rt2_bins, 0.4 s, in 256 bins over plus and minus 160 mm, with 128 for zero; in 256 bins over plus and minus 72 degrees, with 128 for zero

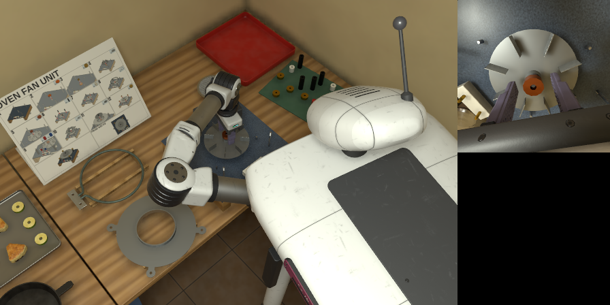R 602 55 118, 0 0 -100, 100 2 0, 50. Base. Camera -189 450 1311, 50 -26 -83, -45 -89 0

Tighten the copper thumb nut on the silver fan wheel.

0 128 128 128 128 128 143 255 128 128 128
